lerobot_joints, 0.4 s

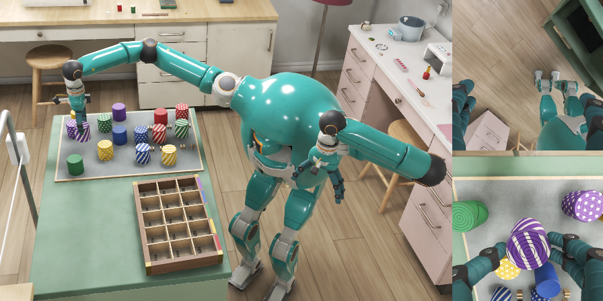R joints 91 108 -69 71 -74 90 -59, 437 -638 132, -1 -1 -100, -69 -72 1, 47, tips 0 -33 145, 12 31 147, -12 32 147. L joints 116 94 -47 130 -53 107 -18, 330 251 248, -1 -1 -100, 0 -100 1, 126, tips 0 75 145, 12 -74 147, -12 -74 147. Torso joints 379. Base. Camera 1407 573 1242, -67 -40 -63, -55 83 6
{"right_j1.pos": 91.1, "right_j2.pos": 107.9, "right_j3.pos": -68.7, "right_j4.pos": 70.6, "right_j5.pos": -74.2, "right_j6.pos": 90.5, "right_j7.pos": -59.2, "right_grip.pos": 37, "right_thumb_x.pos": 0.0, "right_thumb_y.pos": -32.8, "right_thumb_z.pos": 145.3, "right_index_x.pos": 11.5, "right_index_y.pos": 31.2, "right_index_z.pos": 146.6, "right_middle_x.pos": -11.5, "right_middle_y.pos": 31.9, "right_middle_z.pos": 146.7, "left_j1.pos": 116.0, "left_j2.pos": 93.9, "left_j3.pos": -47.1, "left_j4.pos": 130.2, "left_j5.pos": -53.0, "left_j6.pos": 106.6, "left_j7.pos": -17.5, "left_grip.pos": 100, "left_thumb_x.pos": 0.0, "left_thumb_y.pos": 75.1, "left_thumb_z.pos": 145.5, "left_index_x.pos": 11.5, "left_index_y.pos": -74.0, "left_index_z.pos": 146.6, "left_middle_x.pos": -11.5, "left_middle_y.pos": -74.0, "left_middle_z.pos": 146.6, "t1.pos": 379.1, "forward.pos": 0.0, "left.pos": 0.0, "turn_left.pos": 0.0}

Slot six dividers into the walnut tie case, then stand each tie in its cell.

{"right_j1.pos": 92.6, "right_j2.pos": 110.7, "right_j3.pos": -63.7, "right_j4.pos": 89.5, "right_j5.pos": -73.8, "right_j6.pos": 92.6, "right_j7.pos": -41.8, "right_grip.pos": 26, "right_thumb_x.pos": 0.0, "right_thumb_y.pos": -17.3, "right_thumb_z.pos": 141.7, "right_index_x.pos": 11.5, "right_index_y.pos": 18.5, "right_index_z.pos": 143.7, "right_middle_x.pos": -11.5, "right_middle_y.pos": 19.9, "right_middle_z.pos": 144.2, "left_j1.pos": 116.0, "left_j2.pos": 93.9, "left_j3.pos": -47.1, "left_j4.pos": 130.2, "left_j5.pos": -53.0, "left_j6.pos": 106.6, "left_j7.pos": -17.5, "left_grip.pos": 100, "left_thumb_x.pos": 0.0, "left_thumb_y.pos": 75.1, "left_thumb_z.pos": 145.4, "left_index_x.pos": 11.5, "left_index_y.pos": -74.0, "left_index_z.pos": 146.6, "left_middle_x.pos": -11.5, "left_middle_y.pos": -74.0, "left_middle_z.pos": 146.6, "t1.pos": 379.0, "forward.pos": 0.0, "left.pos": 0.0, "turn_left.pos": 0.0}
